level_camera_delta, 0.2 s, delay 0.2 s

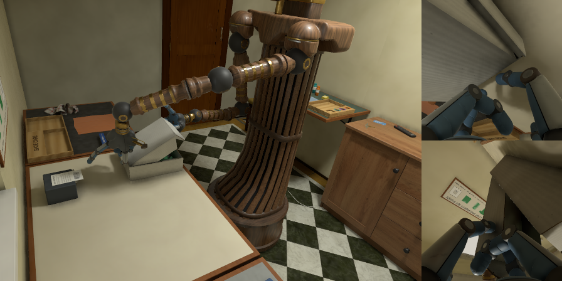R -225 668 1364, -68 0 -73, 73 0 -68, 0, tips 0 -3 175, -26 0 114, 1 13 181, -140 0 161. L -351 726 1128, -14 95 28, 43 31 -85, 31, tips 0 24 176, -26 0 113, 0 -27 179, -139 0 161. Base. Camera 1568, 4 47 88, 100 -9 0

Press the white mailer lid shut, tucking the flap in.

R500500500500500500500t500508495i501500500m501485492r500500500 L501511500500500500501t500500500i500500500m500500500r499500499 B500500500
